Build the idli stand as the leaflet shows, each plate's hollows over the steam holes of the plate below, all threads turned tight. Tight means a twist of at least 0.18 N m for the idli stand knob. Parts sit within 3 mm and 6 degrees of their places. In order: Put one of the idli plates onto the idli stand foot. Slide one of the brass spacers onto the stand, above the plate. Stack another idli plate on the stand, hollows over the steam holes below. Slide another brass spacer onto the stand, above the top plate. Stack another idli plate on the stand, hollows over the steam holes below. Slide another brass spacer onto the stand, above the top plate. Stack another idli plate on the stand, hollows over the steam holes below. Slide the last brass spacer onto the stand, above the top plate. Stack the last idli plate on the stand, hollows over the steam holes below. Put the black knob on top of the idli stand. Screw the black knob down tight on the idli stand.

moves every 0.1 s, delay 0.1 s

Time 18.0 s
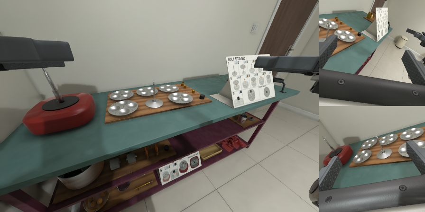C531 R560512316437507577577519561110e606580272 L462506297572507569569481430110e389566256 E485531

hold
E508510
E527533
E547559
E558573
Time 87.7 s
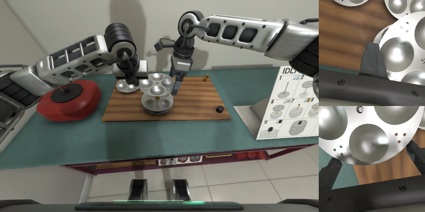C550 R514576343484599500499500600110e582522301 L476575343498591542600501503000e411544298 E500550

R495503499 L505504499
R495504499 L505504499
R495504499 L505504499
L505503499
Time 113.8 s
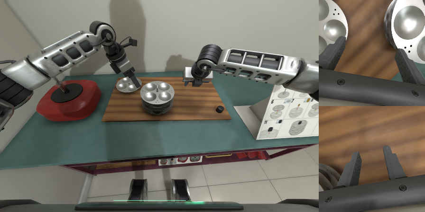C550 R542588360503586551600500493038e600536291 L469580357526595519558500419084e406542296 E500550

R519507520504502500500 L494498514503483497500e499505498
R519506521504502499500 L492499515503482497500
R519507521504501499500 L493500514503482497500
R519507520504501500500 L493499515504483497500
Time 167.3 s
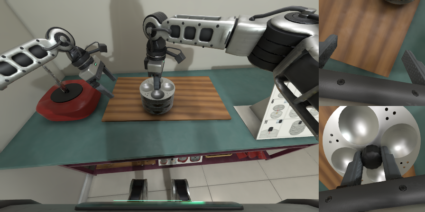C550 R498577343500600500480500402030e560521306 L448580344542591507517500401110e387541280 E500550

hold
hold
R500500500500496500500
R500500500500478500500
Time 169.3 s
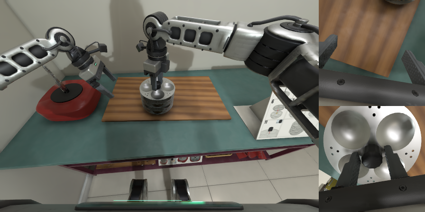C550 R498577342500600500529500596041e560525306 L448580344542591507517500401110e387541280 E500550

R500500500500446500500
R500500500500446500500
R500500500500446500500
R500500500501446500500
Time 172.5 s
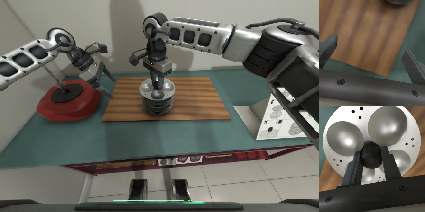C550 R498578343500600500447500585030e560525306 L448581344542591507517500401110e387542280 E500550

R501502500500552500500
R501502500500552500500
R500502500500552500500
R500502500500552500500
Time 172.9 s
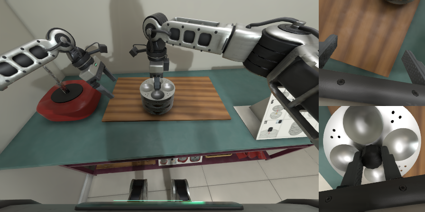C550 R498578343500600500522500598030e560525306 L448581344542591507517500401110e387542280 E500550

R501502500500552500500
R501502499500552500500
R500502499500552500500e502496499
R500502499500552500500
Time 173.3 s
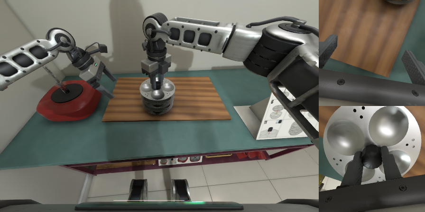C550 R498578343500600500584500555030e560524306 L448581344542591507517500401110e387542280 E500550

R500502499500552500500
R500502499500552500500
R500502499500552500500
R500503499500552500500
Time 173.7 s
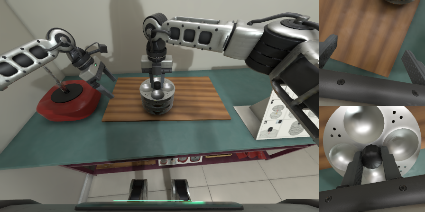C550 R498578343500600500598500481030e560523306 L448581344542591507517500401110e387542280 E500550

R500503499500552500500
R500503499500552501500
R500503499500552501500
R500503500500550500500
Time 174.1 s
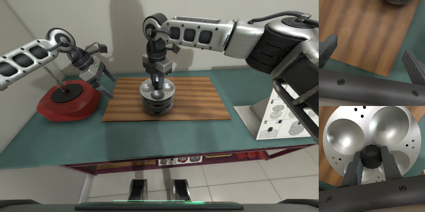C550 R498578343500600500557500418030e560522306 L448581344542591507517500401110e387542280 E500550

R500503500500548500500
R500503500500545500500
R500503500500539500500
R500502500500524500500
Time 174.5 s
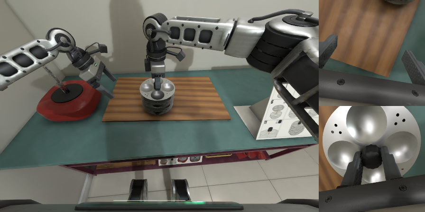C550 R498578343500600500495500400030e560522306 L448581344542591507517500401110e387542280 E500550

R500501500500510500500
hold
hold
R500500500500501500512
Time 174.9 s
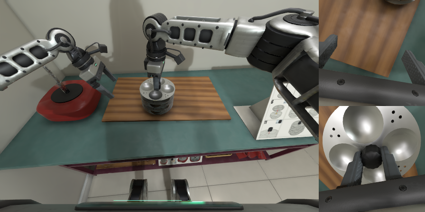C550 R498578342500600500481500402030e560521306 L448581344542591507517500401110e387542280 E500550

hold
hold
hold
hold
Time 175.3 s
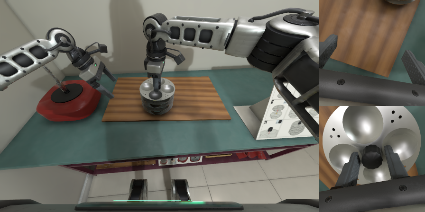C550 R498578342500600500480500402042e560521306 L448580344542591507517500401110e387542280 E500550

hold
R500487500500500501518
R503473500
R514470498
R526475495
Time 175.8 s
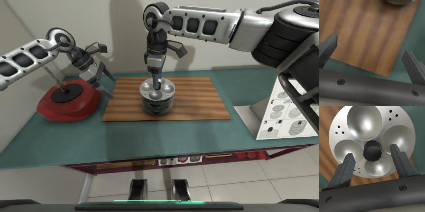C550 R501569342499600500480500402060e563517305 L448581344542591507517500401110e387542280 E500550

R535483494
R540490493
R541494492
R540493493
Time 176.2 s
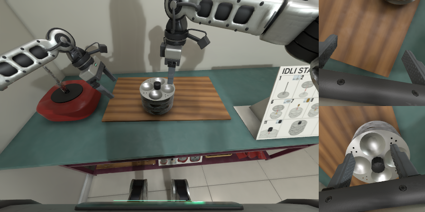C550 R517564339499600500480500402060e578515301 L448581344542591507517500401110e387542280 E500550

R533494494
R524496496
R512498498 L500500500
hold
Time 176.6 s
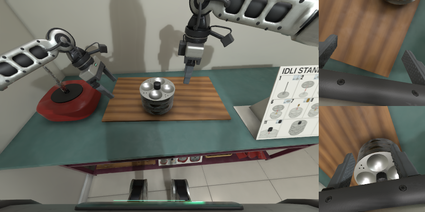C550 R527562337499600500480500402060e587515297 L448581344542591507517500401110e387542280 E500550

hold
R500501500
hold
hold
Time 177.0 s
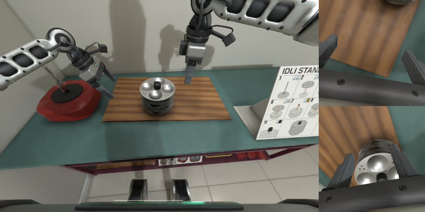C550 R527562337499600500480500402060e587515297 L448580343542591507517500401110e387542280 E500550

hold
hold
hold
hold
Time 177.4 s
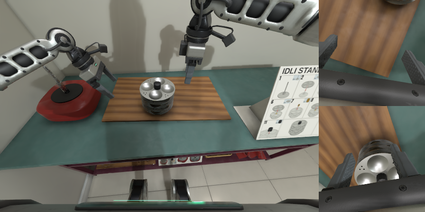C550 R527562337499600500480500402060e587515297 L448580344542591507517500401110e387542280 E500550

done
